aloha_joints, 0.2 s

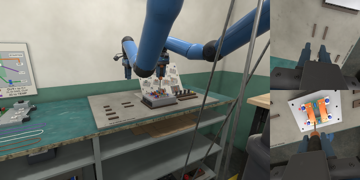R joints -36 45 64 0 -109 19, 560 131 229, 0 0 -100, 29 -96 0, 30. L joints 15 29 90 0 -115 -81, 583 350 217, 7 1 -100, -91 -40 -7, 24. Torso joints 832. Base. Camera -311 332 386, 96 -3 -28, -3 -100 -1
[0.263, 0.509, 1.570, 0.005, -2.006, -1.422, 0.25, -0.626, 0.779, 1.125, -0.003, -1.906, 0.326, 0.32, 0.832, 0.000, 0.000, 0.000]

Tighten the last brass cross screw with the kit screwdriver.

[0.263, 0.510, 1.567, 0.005, -2.005, -1.422, 0.25, -0.625, 0.775, 1.125, 0.000, -1.899, 0.841, 0.22, 0.832, 0.000, 0.000, 0.000]
